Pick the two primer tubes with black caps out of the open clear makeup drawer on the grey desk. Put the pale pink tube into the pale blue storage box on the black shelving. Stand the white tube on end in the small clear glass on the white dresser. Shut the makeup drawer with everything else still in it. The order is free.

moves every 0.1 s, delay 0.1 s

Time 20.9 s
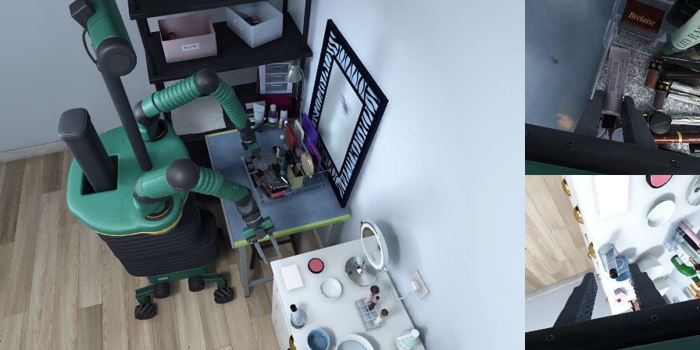C553 R508821403542571444590474534045e441709415 L491863562521597513541503409025e444727541

R486499544515514496500e500497509 L491448499498501511500
R487500545515513497500e501498508 L491445502500503511500
R487501545515513497500e503499507 L490446506503506512500
R486502545515514497500e504500507 L490448509507509512500
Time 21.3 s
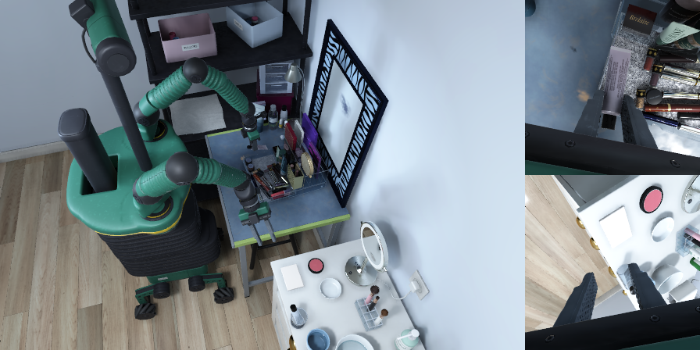C553 R503821418536579450593465512045e441707419 L487846561508599510540506408025e434714541

R486503546514514497500e505501508 L490453512509511512500
R487503546514514496500e506502507 L490459513511512512500
R487504547515514496500 L491462514511512512500
R486506548515513497500 L491462513511512511500
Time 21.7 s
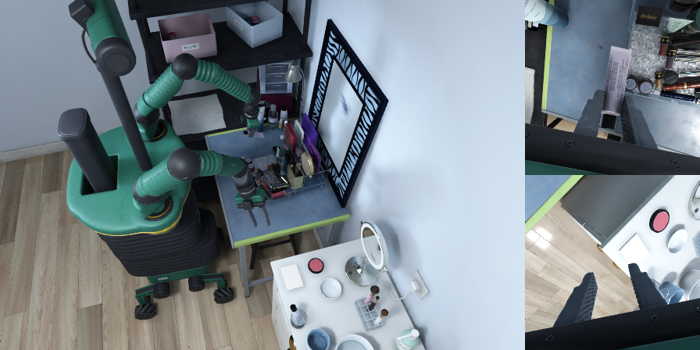C553 R497823439531587462590460483045e442707422 L482823565492597521522522405025e428708536

R486507548515513497500 L491462514512512511500
R486507548515513497500e511506509 L491462514512513511500
R486509548514513496500e513508510 L492462514511513511500
R486510550514513496500e515510514 L491462514511512511500
